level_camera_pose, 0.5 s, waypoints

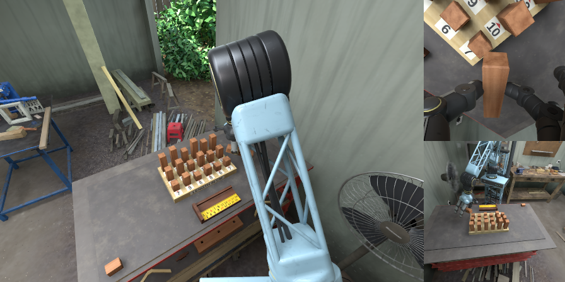R 127 662 716, 16 98 9, 17 -12 98, 25, tips 0 -26 175, 30 94 176, 0 22 178, -30 95 176. Base. Camera 823, 0 65 76, 100 0 0
R532665429516598509517488598025t500500500i500500500m500500500r500500500 B500500500

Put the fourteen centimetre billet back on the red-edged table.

R540688446530594518448500586010t500527489m500460479
